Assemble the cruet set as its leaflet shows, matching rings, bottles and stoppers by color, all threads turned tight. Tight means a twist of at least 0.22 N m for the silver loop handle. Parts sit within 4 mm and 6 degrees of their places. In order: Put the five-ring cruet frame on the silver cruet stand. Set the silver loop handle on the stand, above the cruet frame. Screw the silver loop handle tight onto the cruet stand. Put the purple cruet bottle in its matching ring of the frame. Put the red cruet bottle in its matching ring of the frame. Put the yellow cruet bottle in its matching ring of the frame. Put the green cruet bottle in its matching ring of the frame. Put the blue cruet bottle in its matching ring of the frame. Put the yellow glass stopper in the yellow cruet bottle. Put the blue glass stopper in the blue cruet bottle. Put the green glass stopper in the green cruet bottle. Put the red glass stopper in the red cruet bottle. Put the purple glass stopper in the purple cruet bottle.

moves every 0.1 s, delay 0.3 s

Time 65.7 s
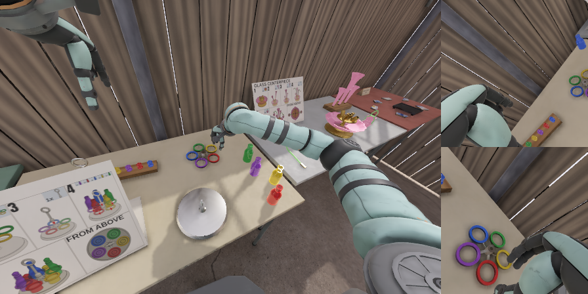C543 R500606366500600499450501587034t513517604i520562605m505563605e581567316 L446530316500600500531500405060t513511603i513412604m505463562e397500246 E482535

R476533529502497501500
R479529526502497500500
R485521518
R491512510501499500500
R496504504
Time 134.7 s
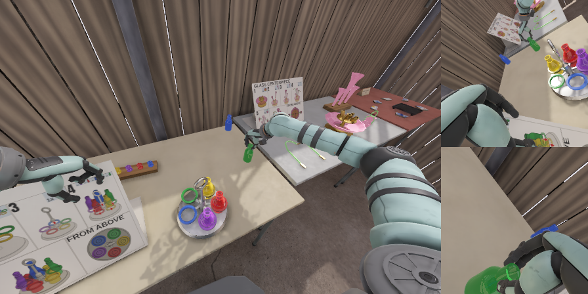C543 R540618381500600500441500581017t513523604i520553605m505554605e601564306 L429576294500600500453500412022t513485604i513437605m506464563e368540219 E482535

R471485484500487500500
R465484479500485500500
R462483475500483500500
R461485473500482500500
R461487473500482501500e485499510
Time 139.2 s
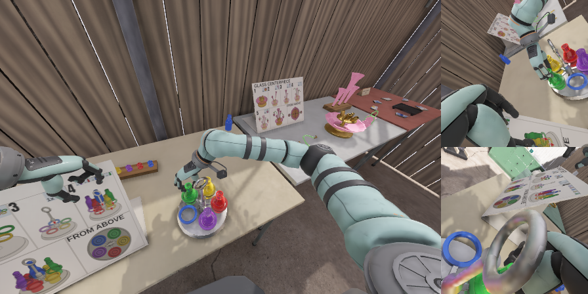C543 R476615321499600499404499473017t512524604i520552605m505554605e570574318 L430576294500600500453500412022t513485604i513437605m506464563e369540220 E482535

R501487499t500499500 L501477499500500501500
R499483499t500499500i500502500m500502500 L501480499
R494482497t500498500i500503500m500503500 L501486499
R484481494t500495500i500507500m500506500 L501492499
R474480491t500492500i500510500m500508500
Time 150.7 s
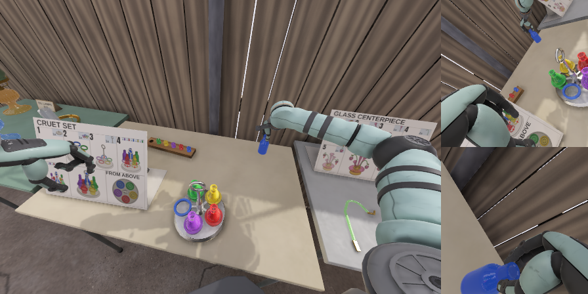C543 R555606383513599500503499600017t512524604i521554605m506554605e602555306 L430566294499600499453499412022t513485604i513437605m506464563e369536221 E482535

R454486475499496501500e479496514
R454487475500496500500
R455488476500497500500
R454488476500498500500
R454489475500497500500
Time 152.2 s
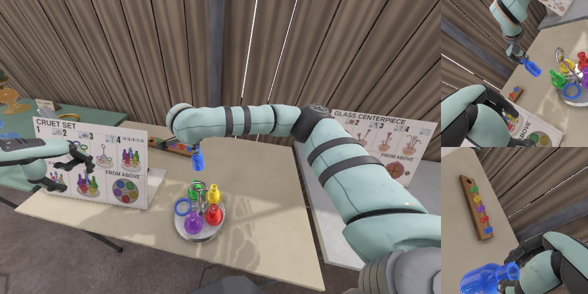C543 R480592342513599503486499599017t512524604i521554605m506554605e555548323 L430565294499600499453499412022t513485604i513437605m506464563e370536221 E482535

R489511453500496500500e479501496
R503514456499496501500
R512514463
R514510475499499500500
R511505486
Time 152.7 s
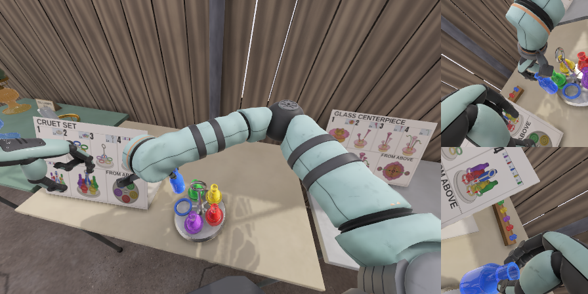C543 R467597319512599504478499598017t512524604i521554605m506554605e538545321 L430566294499600500453499412022t513485604i513437605m506464563e370536221 E482535

R506501494
R502499498
hold
hold
hold
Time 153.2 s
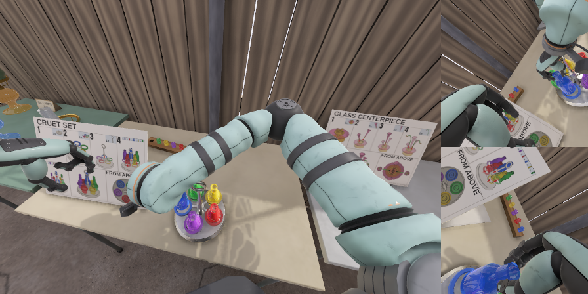C543 R472601310512599503477499597017t512524604i521554605m506554605e536545321 L430566294499600500453499412022t513485604i513437605m506464563e370536221 E482535

hold
R502499499
R503499499
hold
hold
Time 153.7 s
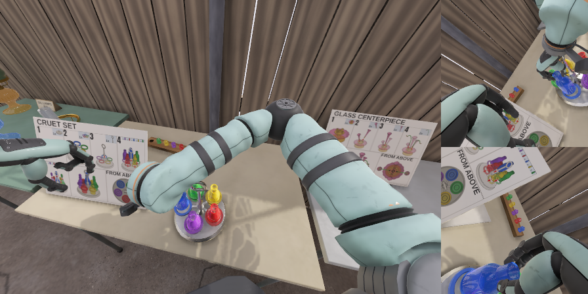C543 R472602310512599503477500597017t512524604i521554605m506554605e536545321 L430566294499600500453499412022t513485604i513437605m506464563e370536221 E482535

hold
R502499498500499502500
R503500498500499503500
R502501499
R502503499
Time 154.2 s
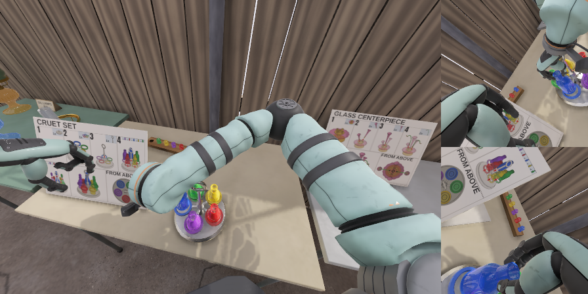C543 R472602310512599503476500597017t512524604i521554605m506554605e537545321 L430566294499600500453499412022t513485604i513437605m506464563e370536221 E482535

R501505499
R501506499
R501509499e500513500
R501512499e501516500
R502514499e501516500
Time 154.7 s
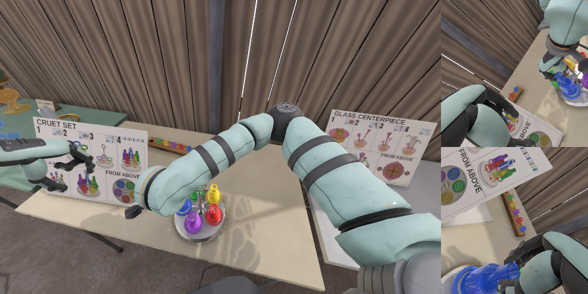C543 R472604309510599503476499597017t512524604i521554605m506554605e538547321 L430566294499600500453499412022t513485604i513437605m506464563e370536221 E482535

R502515499
R501514499
R501510499
R501505499
Rt503512496
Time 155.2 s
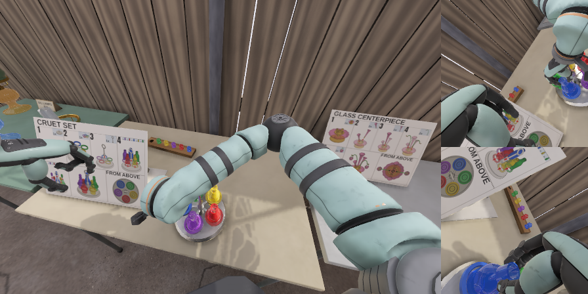C543 R472612309510599503476499597017t512524604i521554605m506554605e538554321 L430566294499600500453499412022t513485604i513437605m506464563e370536221 E482535

hold
hold
Rt501506499i499497499m500497499
Rt499500500i500499500m500500501
Rt499499500i500501500m500501500
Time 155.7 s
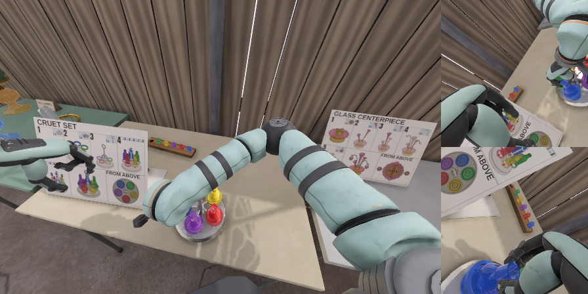C543 R472615309510599503476499597017t513524604i521554605m506554605e538557321 L430566294499600500453499412022t513485604i513437605m506464563e370536221 E482535

Rt499499500i500502500m500502500
Rt500499500i500503500m500503500
Rt500498500i500503500m500503500
Rt500492500i500508500m500508500
Ri499508500
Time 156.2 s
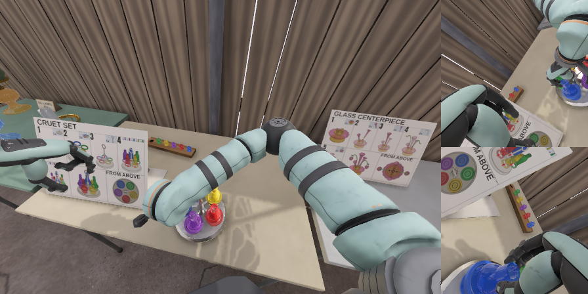C543 R472615309510599503476499597021t513522605i521556605m506556605e538557321 L430566294499600500453499412022t513485604i513437605m506464563e370536221 E482535

hold
Rt500498500
hold
hold
R501495499
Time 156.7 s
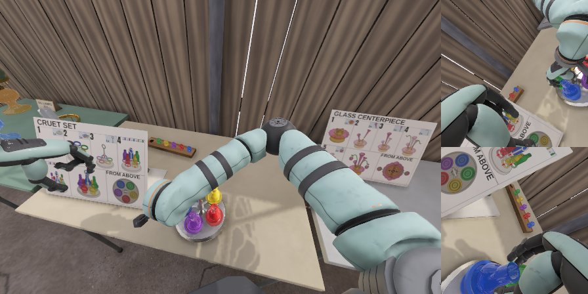C543 R472615309510599503476499597038t512514605i520565606m506564605e538557321 L430566294499600500453499412022t513485604i513437605m506464563e370536221 E482535

R501489500
R500485499
R498485498
R490488497500499501500
R478492494499497503500
R470497491498496504500e482513494
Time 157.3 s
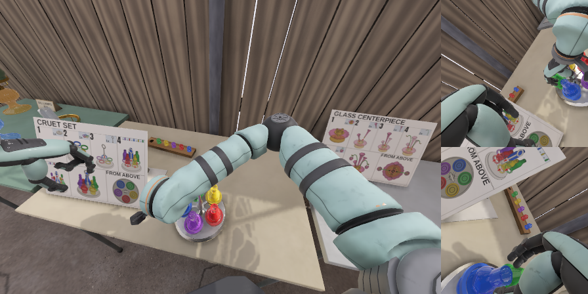C543 R472611309510599503476499597038t512514605i520565606m506564605e537554321 L430566294499600500453499412022t513485604i513437605m506464563e370536221 E482535

R467500488498495506500e481518493
R472500488499496506500e484515493
R482500491499497504500
R491499494499498503500
R497499497
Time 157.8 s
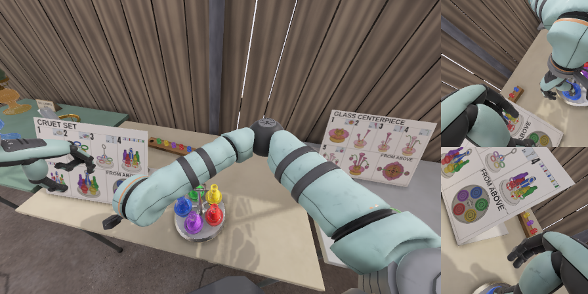C543 R458609305503600501470500595038t512514605i520565606m506564605e530556319 L430566294499600500453499412022t513485604i513437605m506464563e370536221 E482535

hold
hold
L501498499
R502494499e500488499 L501493498e500497500
R502486499501500500500e499472497 L502485498e501490499
R502478498e500463494 L502478498e502483499
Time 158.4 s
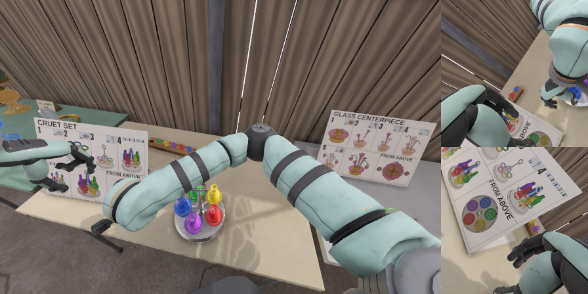C543 R453609303500600500468500595038t512514605i520565606m506564605e526559317 L430566294499600500453499412022t513485604i513437605m506464563e370537221 E482535

R502473498e501461493 L502474498501500501500e503479499
R501472499e502464493 L502473498e503479499
R501476499e502470493 L502476499500500500500e502481500
R501477500e502472493 L501478501e502480500
R501478500e502473494 L501479501e502480499
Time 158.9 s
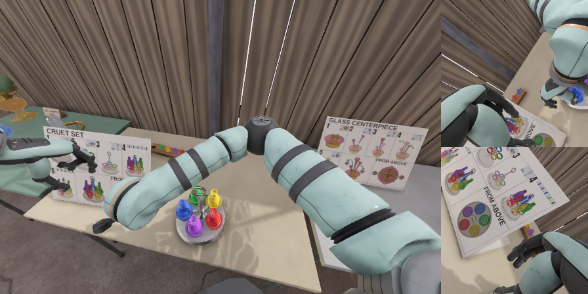C541 R452608307500600501468499595038t512514605i520565606m506564605e525551319 L429565297499600500453500412022t513485604i513437605m506464563e370537224 E482535

R501481500e502476495 L501480500e502482499
R501482499e502479495 L501482499e502484500
R502481500e501477495 L501481500e502482500
R502483500e501478495 L502483500e502482500
R501489499e500484496 L502489500e501487500
